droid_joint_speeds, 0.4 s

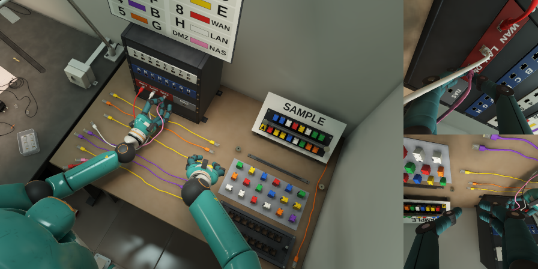R joints 96 87 -98 125 55 -43 -25, 507 -268 197, 62 15 -77, -23 97 0, 31, tips 0 -25 146, 12 24 147, -12 23 147. L joints 39 -8 -19 63 -84 -30 -60, 674 -2 114, 100 -4 1, 1 55 84, 12, tips 0 7 144, 12 -12 143, -12 -33 147. Torso joints 480. Base. Camera 159 -394 1171, 40 17 -90, 46 -89 3

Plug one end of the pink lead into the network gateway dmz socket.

[0.00, 0.00, 0.00, 0.00, 0.00, 0.00, 0.00, 0.75, 0.000, 0.000, 0.000, 0.000, 0.000, 0.000, 0.000, 0.000, 0.000, 0.06, 0.06, -0.12, -0.14, -0.26, -0.09, 0.39, 1.00, 0.000, 0.000, 0.000, 0.000, 0.000, 0.000, 0.000, 0.000, 0.000, 0.000, 0.000, 0.000, 0.000]
